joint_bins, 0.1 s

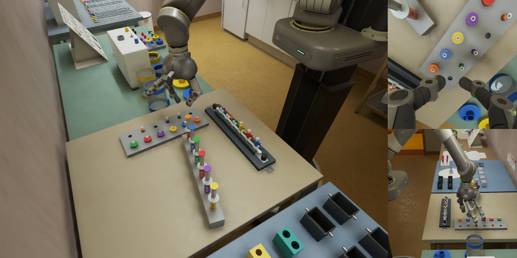R joints -30 40 -36 112 24 46 6, 558 7 111, -1 0 -100, 69 -72 -1, 23, tips 0 -24 175, 30 125 157, 0 22 178, -30 124 157. Torso joints 869. Base. Camera 727 634 599, -22 -68 -70, -94 34 -4

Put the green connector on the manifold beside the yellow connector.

134 132 133 125 130 124 119 38 128 128 128 128 128 128 128 128 128 128 128 128 128 128 128 128
